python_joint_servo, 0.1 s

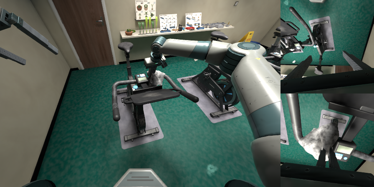R joints 94 22 -98 81 82 -72 41, 761 -79 1044, 29 8 -95, -35 94 -3, 11. L joints 99 72 -54 120 -81 104 -116, 508 398 1325, 45 -12 -88, -18 96 -22, 128. Torso joints 788. Base. Head 0 47. Camera 135 2 1513, 68 0 -73, 0 -100 0
right.servo_j([1.636, 0.383, -1.710, 1.412, 1.428, -1.250, 0.707])
right.gripper.move(0.011)
left.servo_j([1.726, 1.252, -0.940, 2.094, -1.409, 1.814, -2.030])
left.gripper.move(0.128)
torso.move(0.788)
base.move(0.000, 0.000, 0.000)
head.move(0.000, 0.820)

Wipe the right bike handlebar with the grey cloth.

right.servo_j([1.624, 0.231, -1.682, 1.059, 1.567, -1.366, 0.479])
right.gripper.move(0.006)
base.move(0.000, 0.000, -0.001)
